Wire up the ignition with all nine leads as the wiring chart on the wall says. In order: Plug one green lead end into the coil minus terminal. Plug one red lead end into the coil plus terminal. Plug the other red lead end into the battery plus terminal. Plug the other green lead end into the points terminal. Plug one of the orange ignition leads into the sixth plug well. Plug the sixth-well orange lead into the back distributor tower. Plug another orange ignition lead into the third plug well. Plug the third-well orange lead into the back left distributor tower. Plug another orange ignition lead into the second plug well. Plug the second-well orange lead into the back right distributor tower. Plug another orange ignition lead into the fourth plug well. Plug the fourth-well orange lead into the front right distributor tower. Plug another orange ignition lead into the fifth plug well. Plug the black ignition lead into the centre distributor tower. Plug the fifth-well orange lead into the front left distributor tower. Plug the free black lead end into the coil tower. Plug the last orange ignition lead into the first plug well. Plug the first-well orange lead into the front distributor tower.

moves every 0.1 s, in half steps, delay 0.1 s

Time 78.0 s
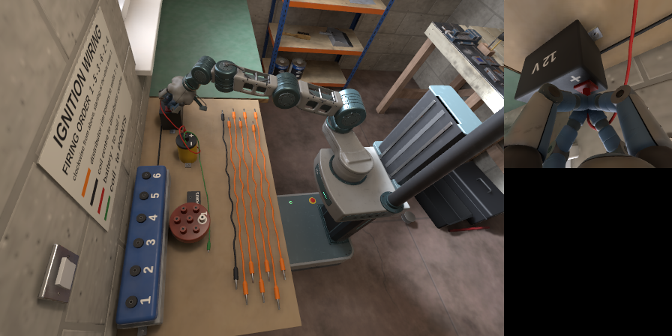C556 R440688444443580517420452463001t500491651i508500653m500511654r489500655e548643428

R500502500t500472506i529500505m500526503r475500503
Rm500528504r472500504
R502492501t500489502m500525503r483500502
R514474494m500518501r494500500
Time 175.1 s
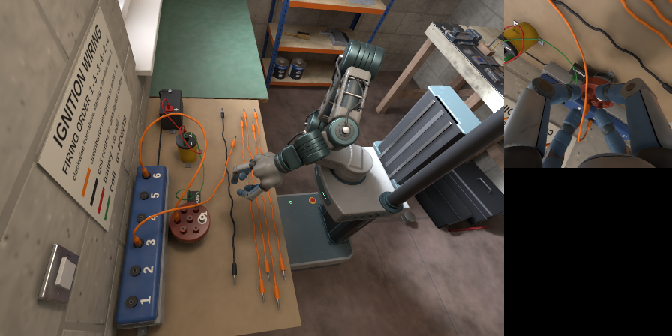C556 R517671353447585502497500400034t500473657i527500658m500526657r474500657e587591408

R500520629514472467500
R494524628511472468500
R489530625508472469500
R483536623507472472500
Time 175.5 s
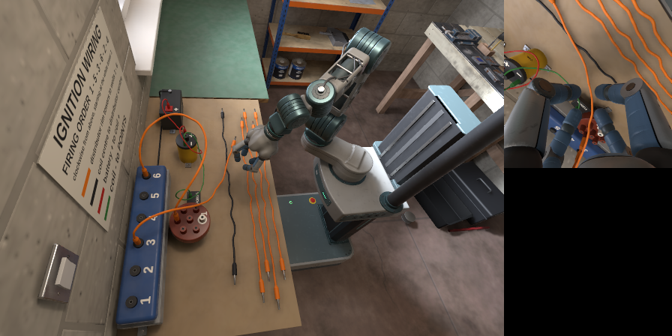C556 R518676379468595502519508402034t500473657i527500658m500526657r474500657e594591417

R478542620506472474500e469500509
R473550616506472474500
R471560610503472475500
R468570602502474477500
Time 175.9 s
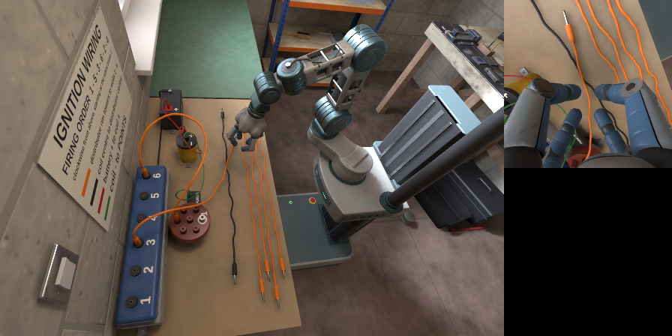C556 R514685404487599501540506408034t500473657i527500658m500526657r474500657e584592419

R473582589501480480500
R478590569500484487500
R484584543501492494500
R490566520
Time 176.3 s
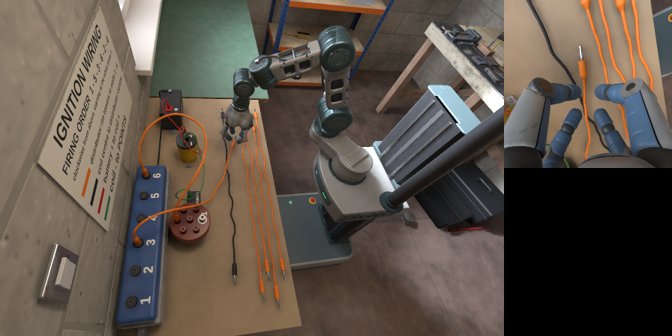C556 R509702421500600499552499415034t500473657i527500658m500526657r474500657e568599422

R497538505
hold
hold
hold
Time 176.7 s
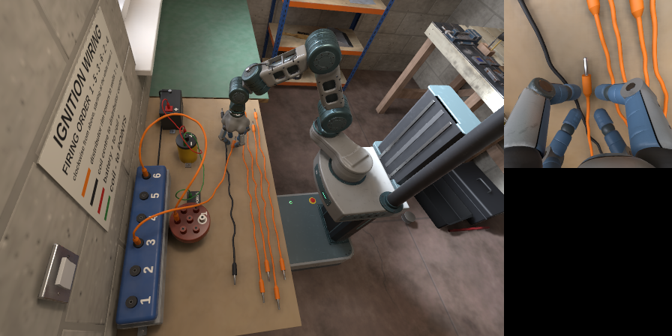C556 R508709422500600500552500415034t500473657i527500658m500526657r474500657e565600422

hold
R503516517500494500500e488496507
R506530534500490500500e481502515
R505536531500492500500e481510515
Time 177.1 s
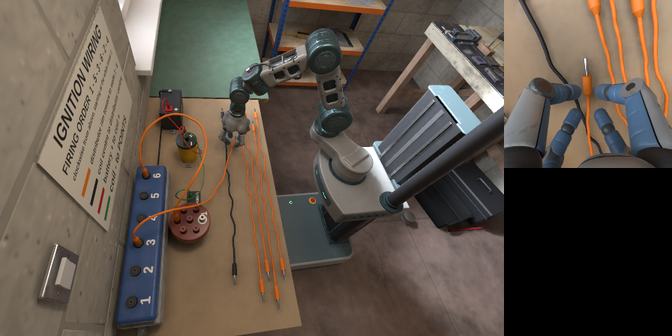C556 R509711424500600500555500416034t500473657i527500658m500526657r474500657e563600424

R504534515
R501528503502498501500
R499522502
R500514500
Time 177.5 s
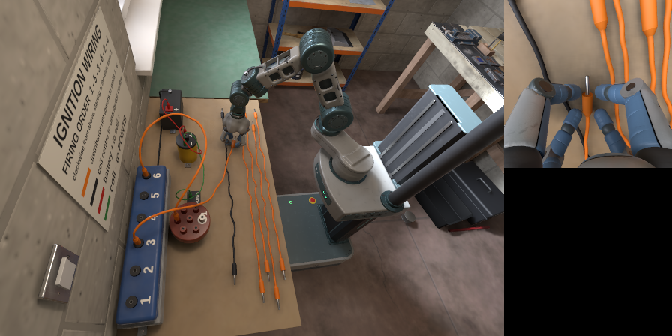C556 R509718427500600500557500418034t500473657i527500658m500526657r474500657e560602425

hold
hold
R499500488
R496498476
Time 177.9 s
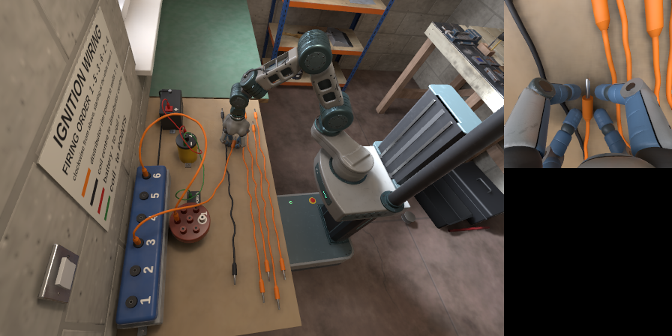C556 R509719427500600501557501418034t500473657i527500657m500526657r474500657e560603424

R495498469
R495500473
R497502483
R499504493
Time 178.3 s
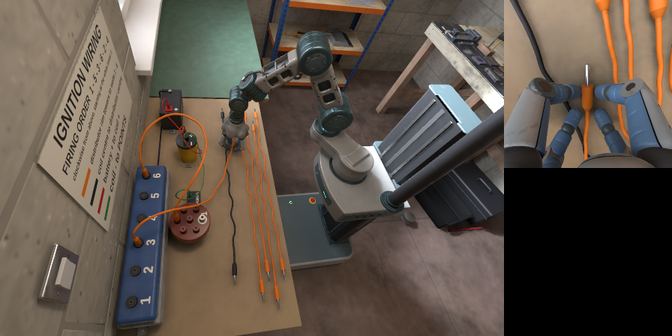C556 R508719422500600501557501418034t500473657i527500658m500526657r475500657e559602422

hold
Rr498500501
hold
Rr497500501
hold
Rt500505500i495500500m500496500r503500501
hold
R500504500t500505500i495500500m500496500r504500500
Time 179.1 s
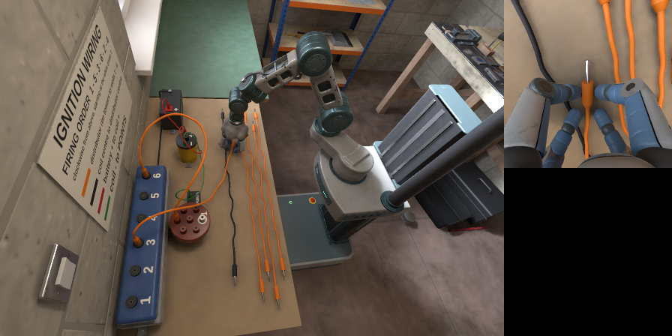C556 R508719422500600501557501418029t500476657i525500657m500524657r476500657e559602422

Rt500501500i498500500m500496500r505500500
Rt500499500i500500499m500496501r505500500
Ri501500500m500496500r505500500
Rm500495500r505500500
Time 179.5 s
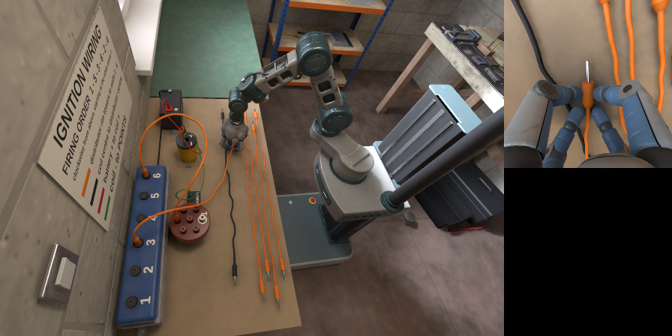C556 R508719421500600501557501418024t500477658i523500657m500520657r481500657e559603422

Rm500495500r505500500
Rm500495500r505500500
Rm500495500r506500500
Rm500494500r506500500
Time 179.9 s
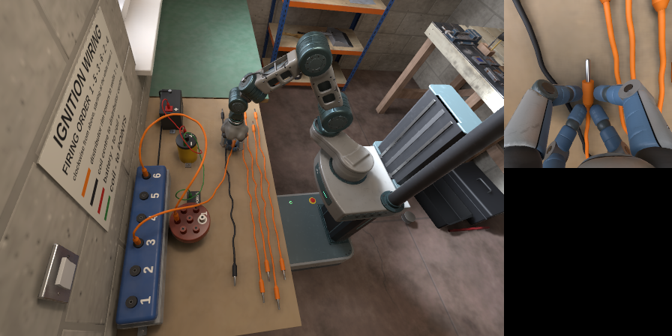C556 R508719421500600500557501418021t500477658i524500658m500517658r485500658e559602422

Rm500493499r507500499
Rm500492499r503500499
Rm500490498r503500498
Rt500504498i493500497m500489494r511500494
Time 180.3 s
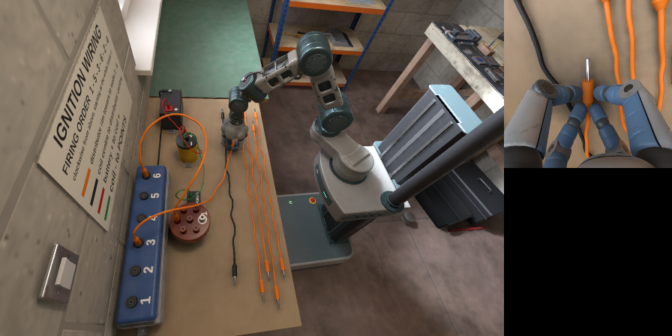C556 R508718421500600500557500418019t500477658i524500658m500515660r486500660e559602422

Rt500513494i481500491m500478486r524500487
Rt500519490i471500484m500467477r534500478
Rt500519490i471500482m500465475r536500475
hold
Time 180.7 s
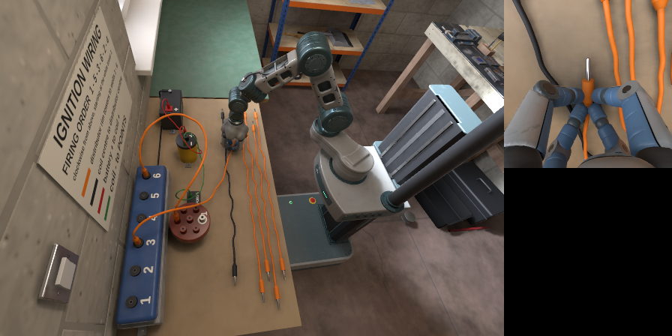C556 R508719421500600500557500418013t500481655i518500656m500513659r487500659e559602422

hold
R501492503499502502500
R502466496497506505500
R501438476492512516500
R500420449485520531500
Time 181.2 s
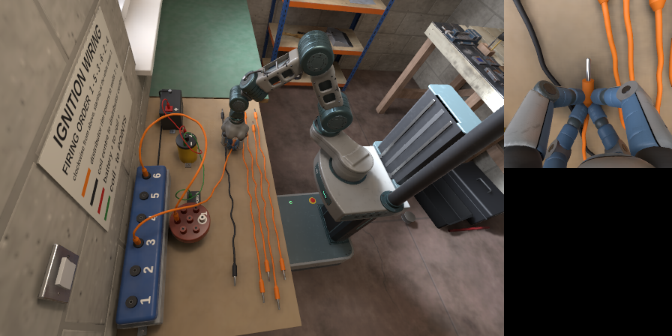C556 R508714421497600499555501416013t500482655i518500656m500513659r487500659e565599422

R498414426480526537500
R496414412477528538500
R491420403476528537500
R487426398472526535500
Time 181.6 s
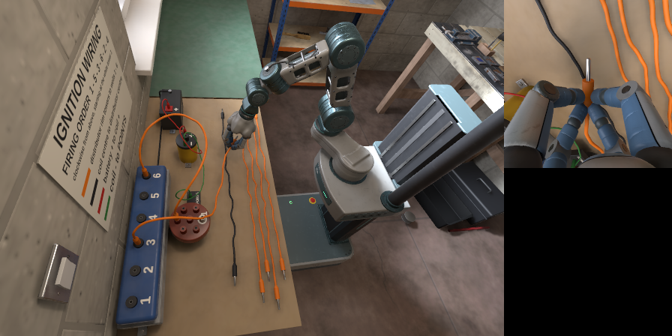C556 R507697405470595488538501408012t500482655i518500656m500513659r487500659e585591421

R483432396470524534500
R480438393471522533500
R476446389469520532500
R472452387467520533500e494500488
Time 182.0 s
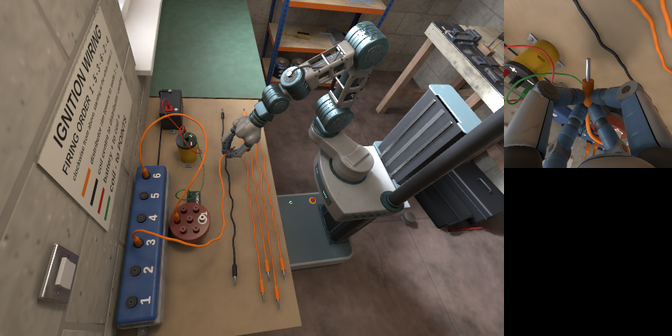C556 R502683382445581478523489403012t500482655i518500655m500513659r487500659e594590419

R468460387464520534500e475502479
R466466386464518534500
R461476383462518533500
R455484381459516534500
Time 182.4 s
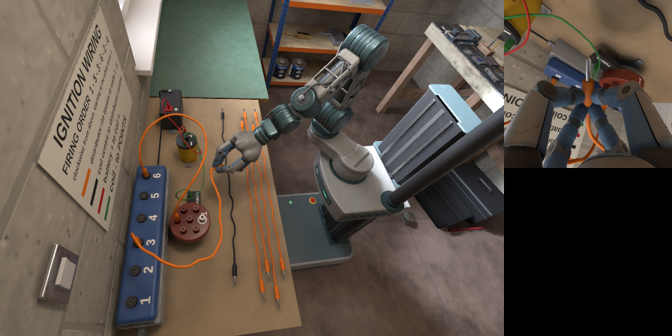C556 R495674359425559469515469406012t500481655i518500655m500513659r487500659e586590410

R453494382457514535500
R449502384454512536500
R447514388454510536500
R449522398455508534500
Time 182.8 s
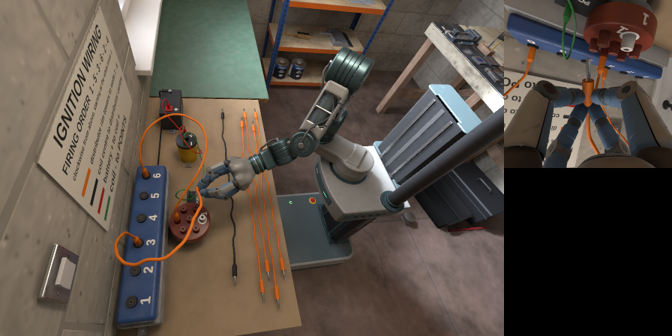C556 R484672334412528463517445418012t500481655i518500655m500513659r487500659e571600379

R457528419459504529500
R464530445469502523500e478622436
R476524471482502514500
R487512494
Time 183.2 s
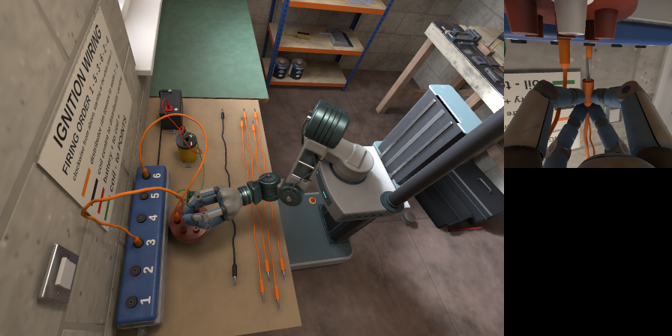C556 R476676318408502461526430434012t500481655i518500655m500513658r487500659e565622363

hold
hold
hold
hold
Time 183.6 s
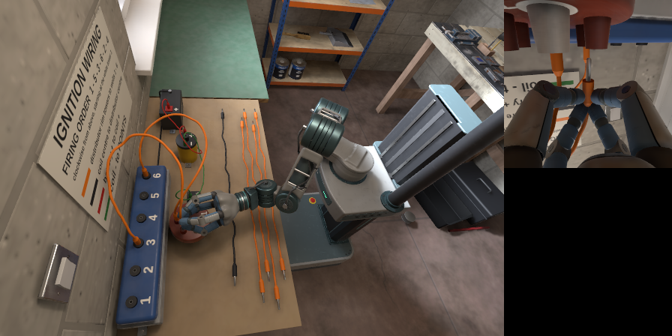C556 R475677318408501461527429435012t500481655i518500655m500512658r486500659e564624362

hold
hold
hold
hold
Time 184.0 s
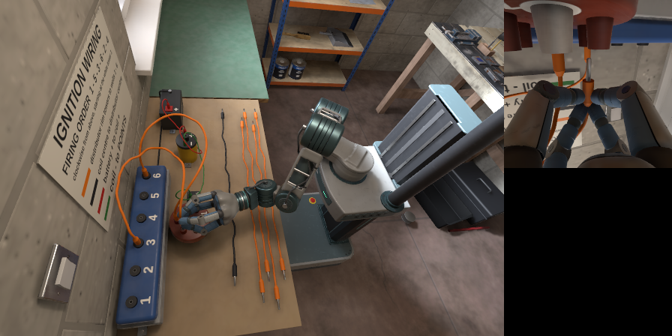C556 R475677318408501461527429435012t500481655i518500655m500512658r486500659e564624362

hold
hold
hold
R498508499500500509500
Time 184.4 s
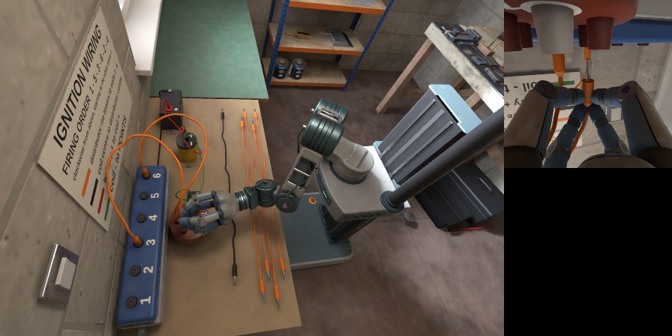C556 R475677318408501462527429435012t500481655i518500655m500512658r486500659e564624362

R498514499499500515500e500556491
R500516500e504550497
R501510503e505526504
R502512501499500502500
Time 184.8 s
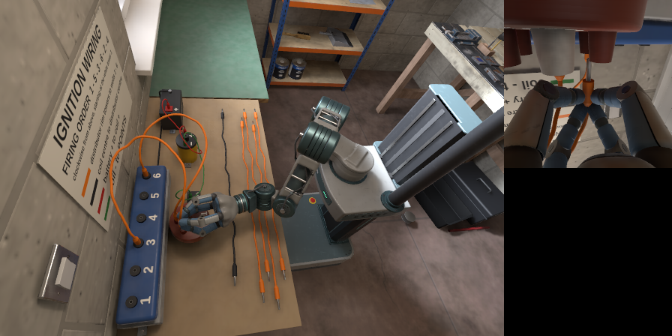C556 R475679318408494462531431435012t500481655i518500655m500512658r486500659e565632362

R499512502500500500500
R498516499502500496500
R496516498503500493500
R496518498503500493500
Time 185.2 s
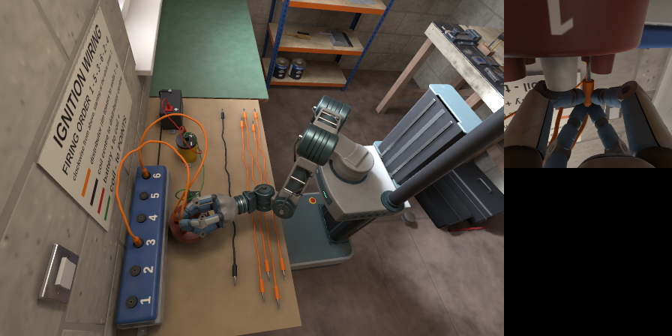C556 R475682318408495462531431434012t500481655i518500655m500512658r486500659e564633361

R496516498503500493500
R498514499
R498512499
Rt500515492i476500486m500469479r534500477
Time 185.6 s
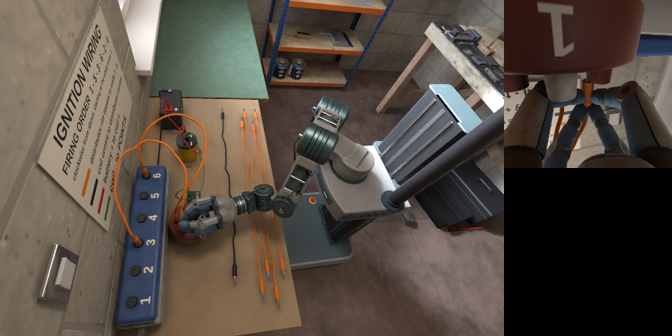C556 R475684318408499462528431433012t500481655i518500655m500512658r486500659e564632361

Rt500516491i475500484m500468477r535500475
Rt500515492i476500486m500469479r534500477
hold
R498504499t500511494i482500490m500477484r526500483
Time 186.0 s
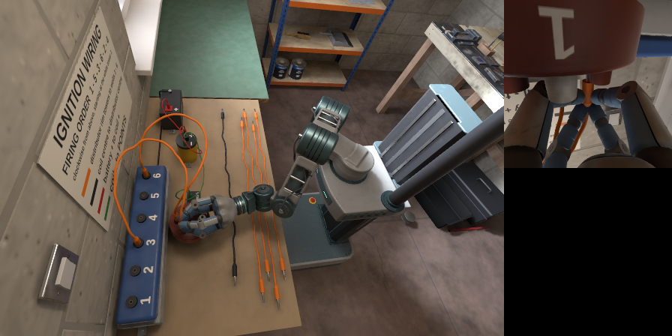C556 R475684318408499462528431433012t500481655i518500655m500512658r486500659e564632361

R499502502t500502499i494500497m500495494r507500493
Rt500495502i505500502m500510499r492500498
Rt500494502i507500502m500512500r489500499
R496500500501500494500t500494502i507500502m500513501r489500499
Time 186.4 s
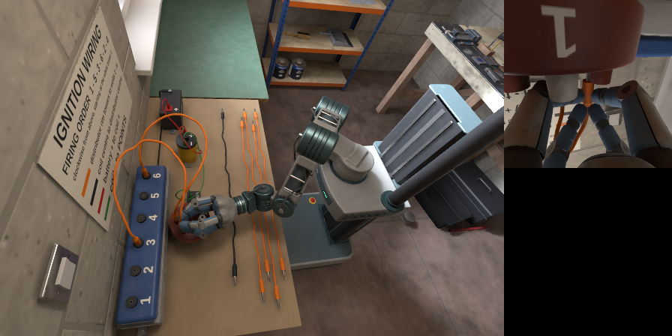C556 R475684318408500462528431433019t500479656i520500656m500517657r482500657e564631361

R496498500503500488500i506500502m500506501r494500500
R497496501504500487500t500497501i502500501r499500500
R500494500504500487500t500499500
R498494499504500487500t500501500i499500500m500499500
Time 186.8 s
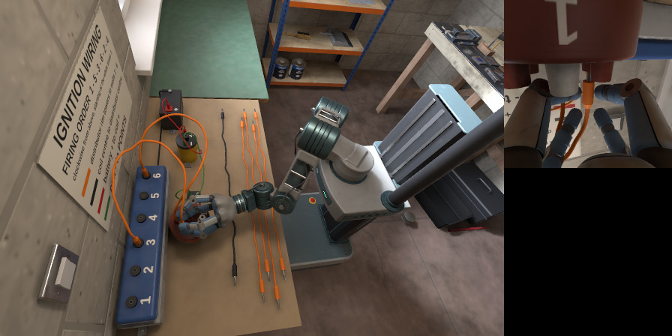C556 R474684318408507462523431432033t500474658i526500658m500525658r475500657e563624363

R498496499505500485500
R498496499505500485500
R499494502505500485500t500501500
R498494499505500485500
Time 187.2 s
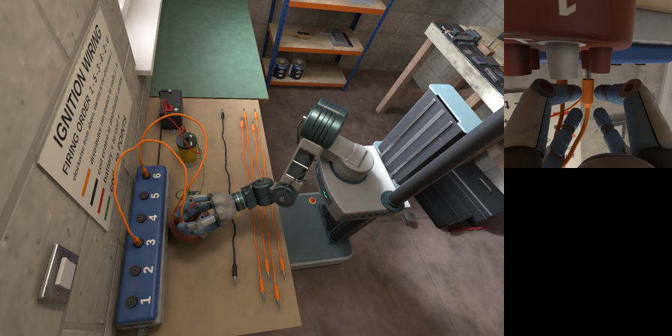C556 R474683318409518462516431429031t500475658i525500658m500525658r475500657e563616367

R498496499504500487500
R500498500
R500498500502500496500
hold
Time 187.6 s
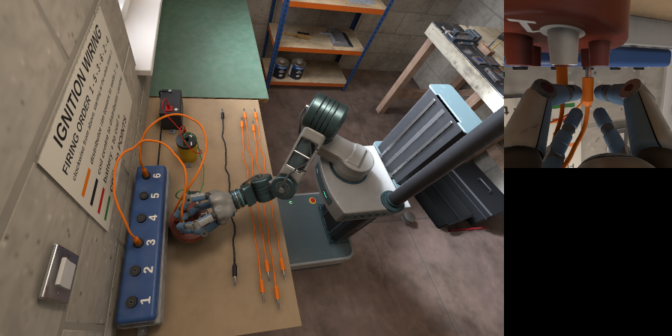C556 R474683318411525463511432428030t500475658i525500658m500525658r475500657e563612369

R500500500
hold
Rt500506500i494500500m500495500r504500501
hold
Rt500503500i494500500m500494500r505500500
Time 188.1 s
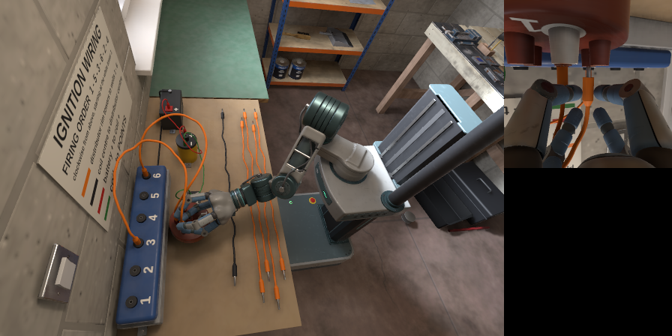C556 R474683318411526463510432427026t500478658i523500658m500522658r477500658e563612369

Rt500500499i499500499m500494500r506500500
Rm500494500r506500500
Rt500500499m500494500r506500500
Rm500494500r506500500
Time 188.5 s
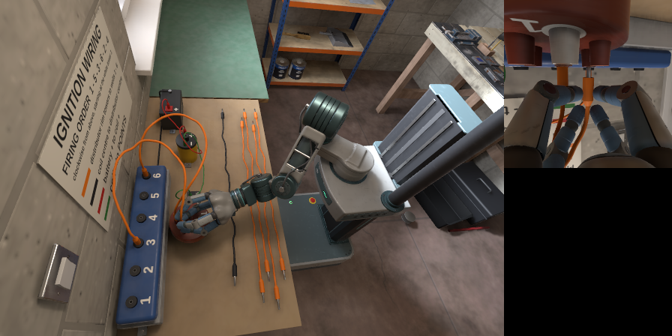C556 R474683318411526463510432427019t500477658i523500658m500516658r483500658e563612369

Rm500494499r507500499
Rm500492499r508500499
Rt500504498i493500497m500491495r510500495
Rt500516492i476500488m500475484r526500484
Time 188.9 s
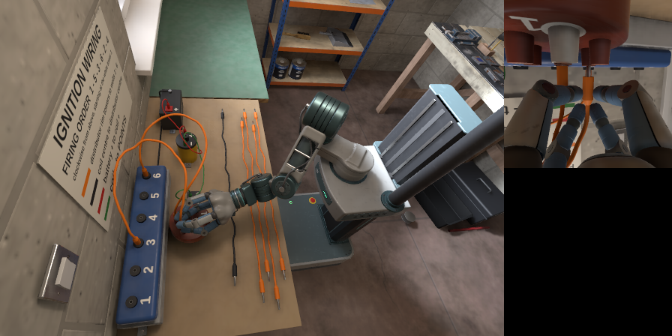C556 R474682318411526463510432427018t500477658i523500658m500514660r484500660e563612369

Rt500525486i463500476m500461470r540500470
R498504499t500527483i460500470m500458464r544500464
R498510499501500498500m500459466
R498516499i461500471
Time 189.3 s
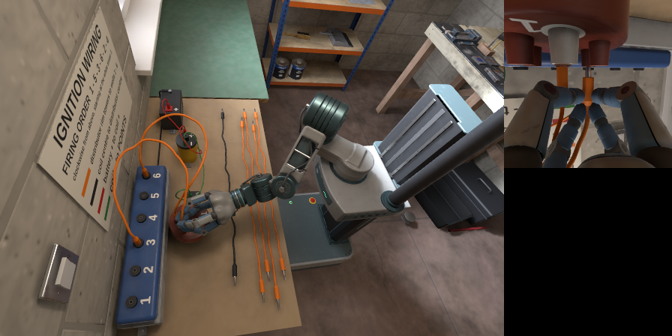C556 R474683318411526463510432427010t500482655i518500656m500511658r487500658e563612369

R497520501501500498500t500525485
R499524502502500496500
R499528502
R499534502
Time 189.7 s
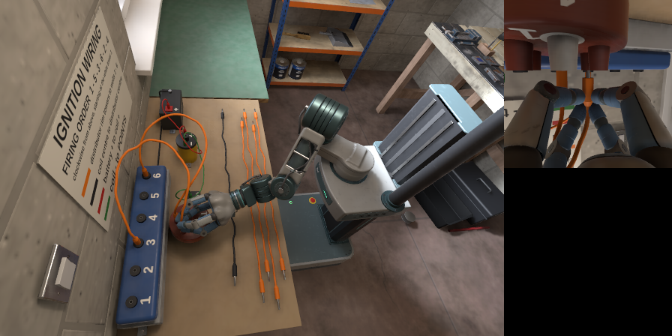C556 R474685318411527463510432427010t500482655i518500656m500511658r487500658e562613368

R497530501
R497528501
R497526501
hold
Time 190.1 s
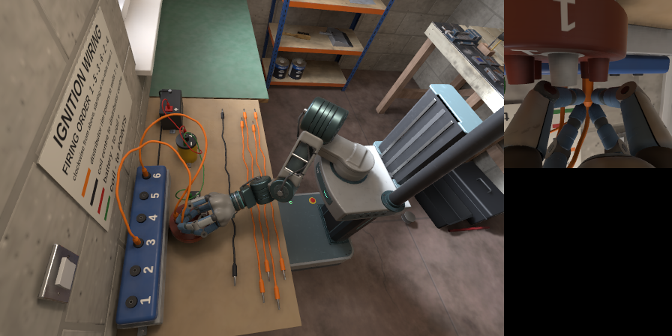C556 R474687318411526463510432428010t500482655i518500656m500511658r487500658e562615367

hold
R497514501t500523486i464500474m500462469r540500468
R497504501t500512494i478500487m500479484r523500483
R497502501t500498500i499500498m500504497r498500496
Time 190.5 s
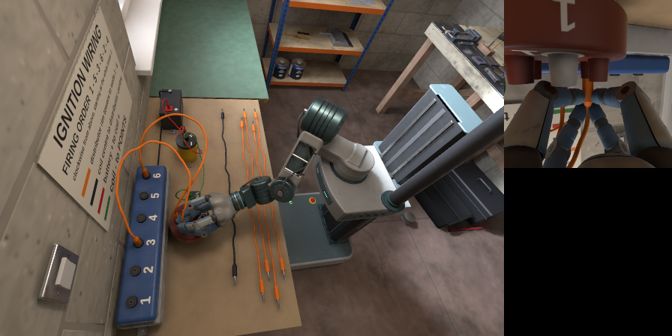C556 R474687318411527463510432427010t500482655i518500656m500511658r487500658e562614367

Rt500492502i508500501m500515500r487500499
Rt500492502i508500501m500516501r486500500
R504502502t500492503i508500502m500513501r487500501
R524492509498500499500t500497501m500505501r495500501
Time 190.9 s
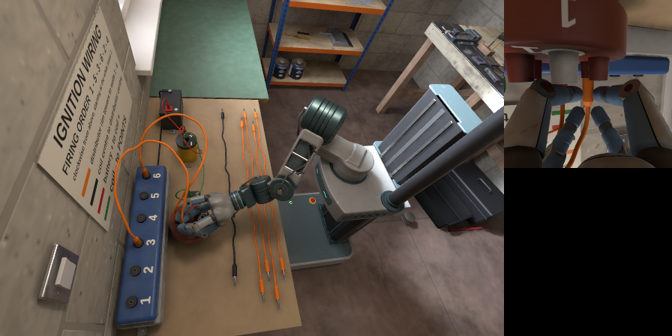C556 R474687318411528463509432427031t500474657i525500657m500525657r475500657e562613368

R550484520495502496500i501500500m500500501r500500501
R569472518487508481500t500501500i499500500m500498500r502500500
R576468508478512463500
R581468497473518454500
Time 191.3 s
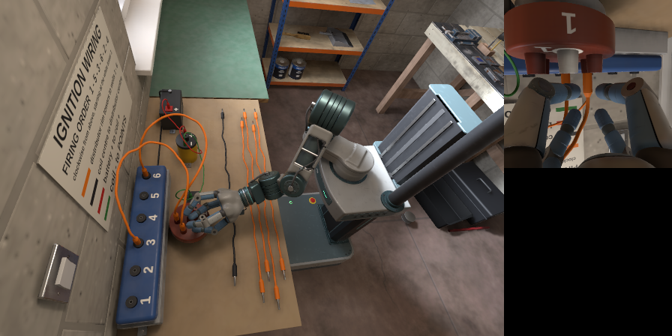C556 R484683321413534464500427431035t500473658i527500658m500527658r473500658e571605374

R584468487472522451500i499500500
R585474475473524449500
R582480468475526450500
R578488462477530451500
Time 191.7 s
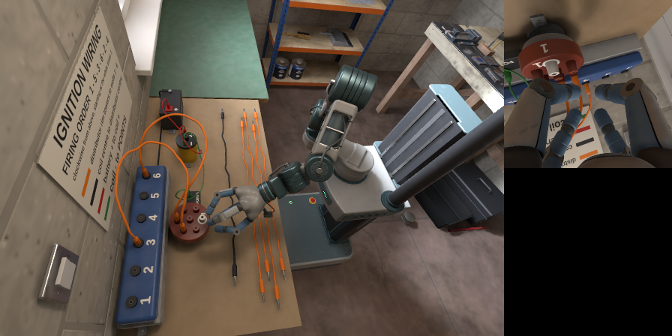C556 R502678318423555468464422449034t500473658i526500658m500526658r473500657e580596384

R576496457479532452500
R571506454480534453500
R566514454482536454500
R561524452484538455500
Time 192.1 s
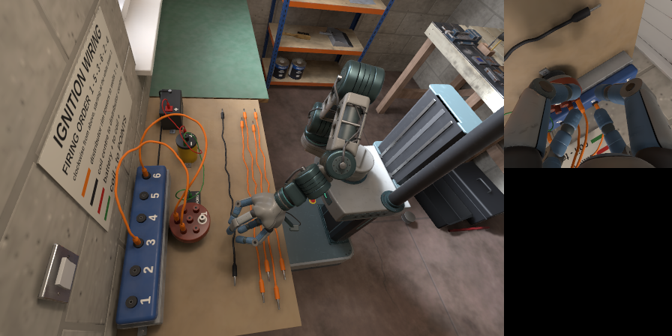C556 R517678310438574475431433473034t500473658i526500658m500526658r473500657e581595381

R556532449488540456500
R549540448489540459500
R544546450490542460500e482528445
R539554452495544460500e478534440
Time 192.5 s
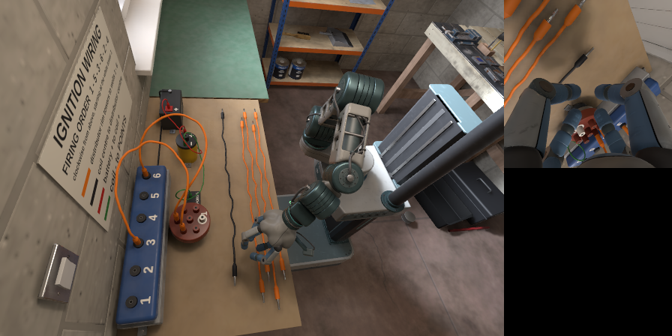C556 R529686300457588482410456501034t500473658i526500658m500526658r473500657e578599370

R534558452497546461500e472538433
R527562453499546462500e465542434
R520566459499546464500
R512562466503546466500
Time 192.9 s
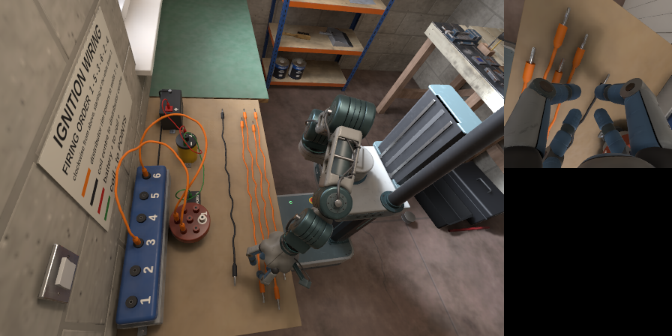C556 R536698290478597492407482533034t500473658i526500658m500526658r473500657e571608356

R509556471506544469500
R505540480506536474500
R503524490505526480500
R499510497501514489500
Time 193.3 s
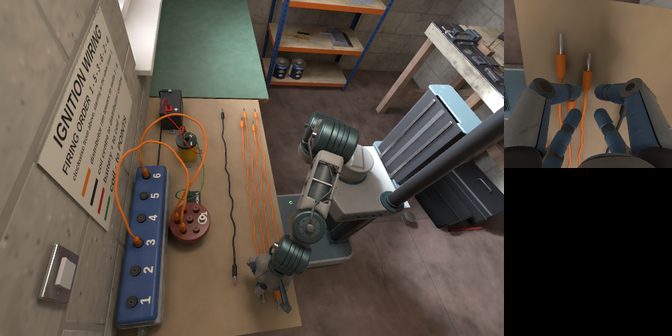C556 R538709285497600500418498558034t500473658i526500658m500526658r473500657e564615347

hold
hold
R500498500500500500500
R500500500
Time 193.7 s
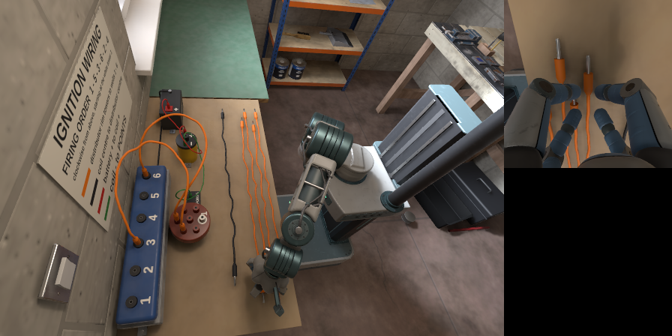C556 R538709285500600500421500561034t500473658i526500658m500526658r473500657e563616347

hold
R500510500
R500530500
R497540501
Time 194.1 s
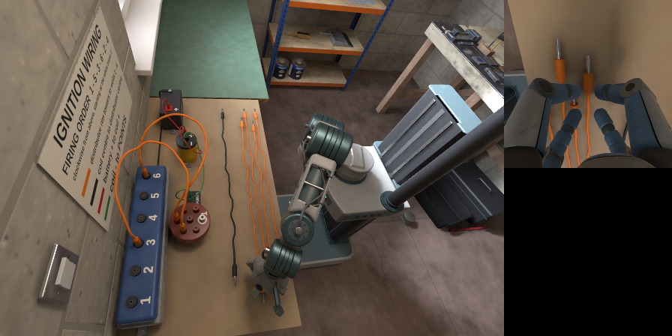C556 R538711285500600500421500561034t500473658i526500658m500526658r473500657e563617346

R496536500
R496526500
R494522499
R494514499
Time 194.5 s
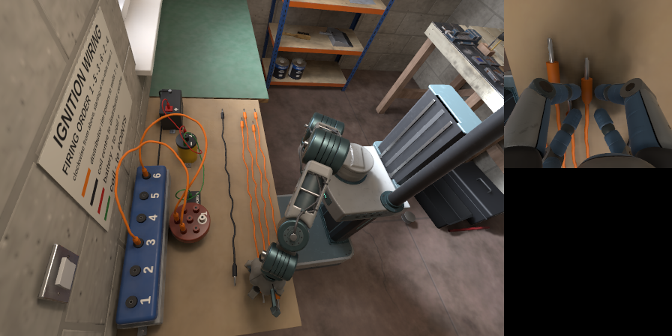C556 R538718285500600500421500561034t500473658i526500658m500526658r474500657e562619344

hold
R499504502t500501499
Rr498500501
hold
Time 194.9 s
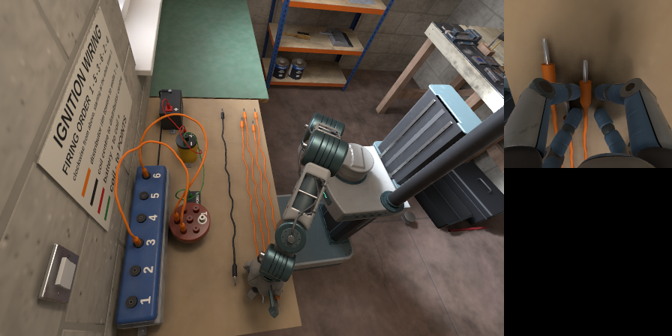C556 R537719285500600500421500561034t500473657i526500658m500526658r475500657e561620344

hold
Rr497500502
Rt500499500i495500500m500495500r503500501
Rr504500501
